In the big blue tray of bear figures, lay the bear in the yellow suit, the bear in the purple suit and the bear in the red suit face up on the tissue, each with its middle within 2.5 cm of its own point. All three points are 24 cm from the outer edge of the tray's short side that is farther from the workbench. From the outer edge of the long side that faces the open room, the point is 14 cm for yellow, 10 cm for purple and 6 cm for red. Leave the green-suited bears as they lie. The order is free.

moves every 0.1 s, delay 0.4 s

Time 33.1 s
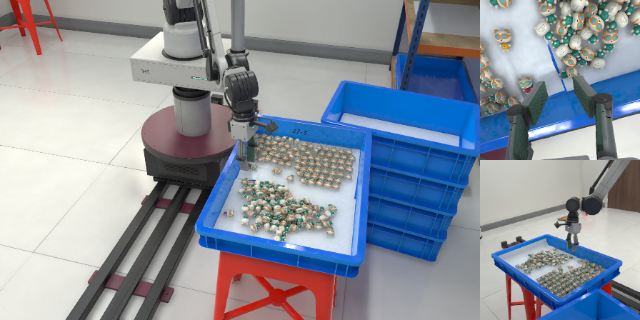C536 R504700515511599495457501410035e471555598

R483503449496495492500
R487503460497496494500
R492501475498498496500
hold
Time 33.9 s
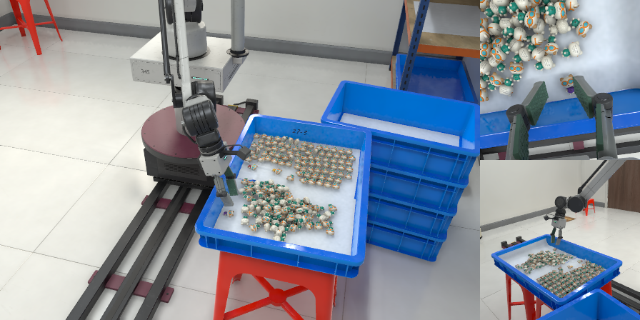C536 R493702483530595491469500405035e461568585

R501517498
R501525498499500498500
R501526499499500498500
R500524500
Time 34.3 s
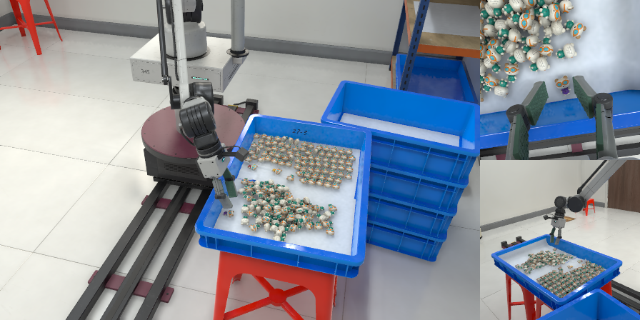C536 R492702482531595490469500405035e460569584

R500520499
R500513500
hold
hold
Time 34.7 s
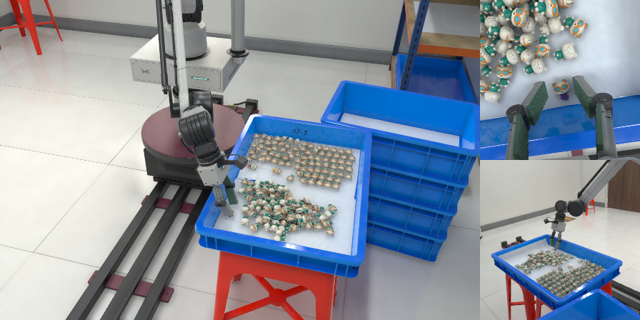C536 R492709482533594489469500405035e460573582

hold
R500500500500500500482
hold
hold
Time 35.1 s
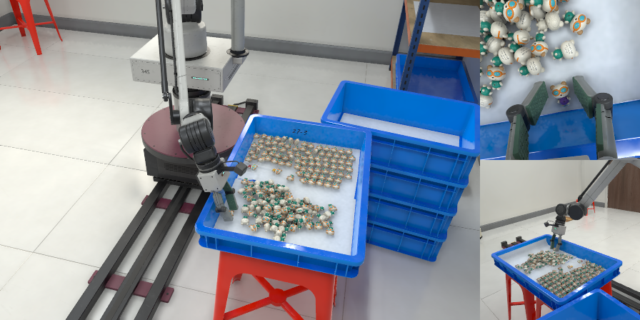C536 R492713482533594489469500405035e460576580

hold
hold
hold
R500495500500500500494
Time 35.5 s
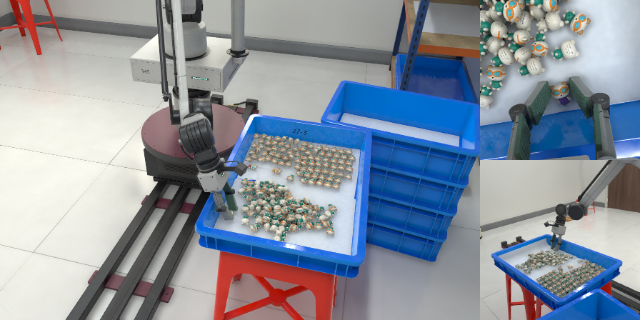C536 R493713482533594489469500405023e461576580

R500486500
R500478500
R500475500
R500478500
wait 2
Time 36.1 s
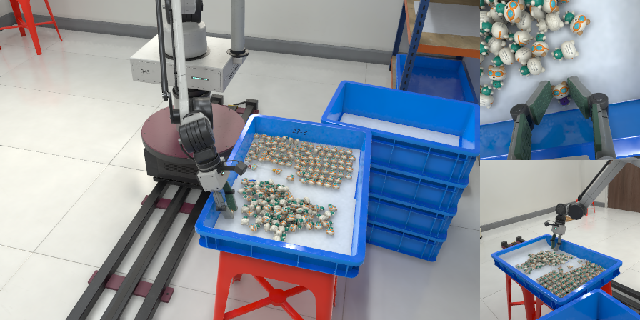C536 R492712482533594489469500405022e460575580

hold
hold
R506496510500499500500
R512492522500498499500
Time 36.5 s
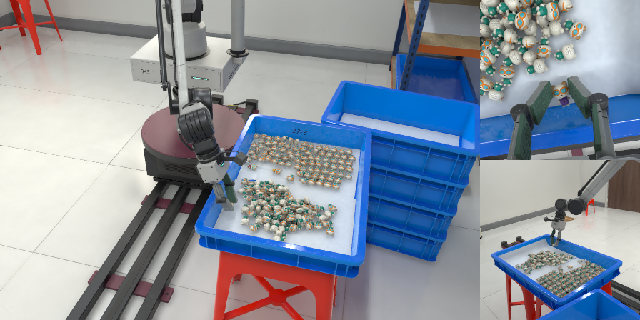C536 R492705482533594489469500405022e460571583

R521489538500496499500
R526490550500495499500
R531492559500494498500
R534495563500493498500
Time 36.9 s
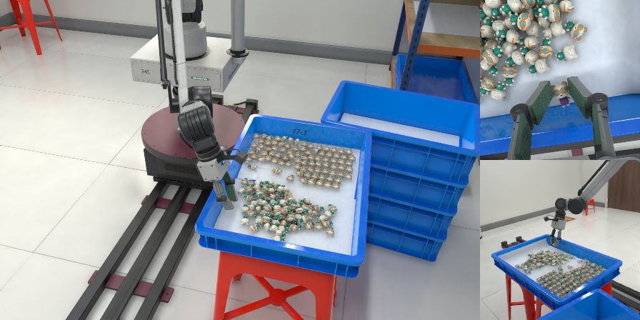C536 R493704483533594489469500405022e460570583

R534498565500493498500
R535500565501492498500
R534503565501493498500
R533508563501493498500
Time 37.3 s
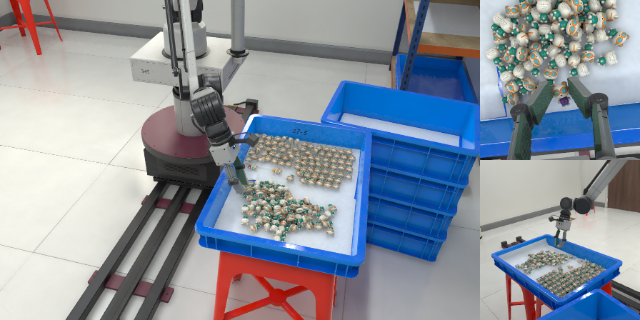C536 R502701498535593490474499403022e464562590

R527519552500494498500
R520528539
R512530523501497499500
R506527511
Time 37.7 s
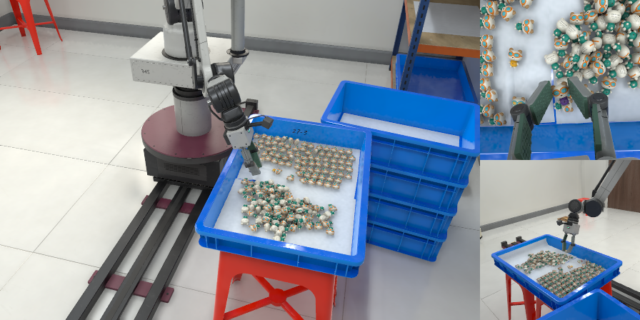C536 R513701518538592493482500402022e469555597

R502519504
R501512501
hold
R500502500500500500510
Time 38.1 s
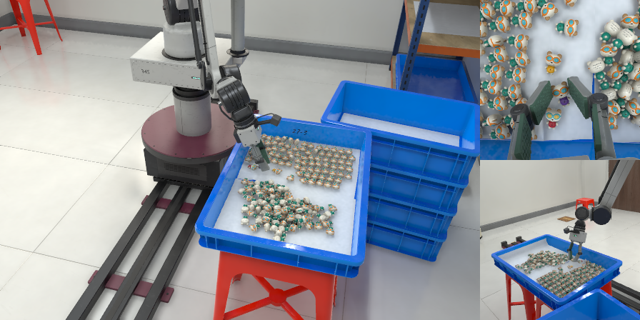C536 R520709530539592494486500401022e474556597

hold
hold
hold
hold
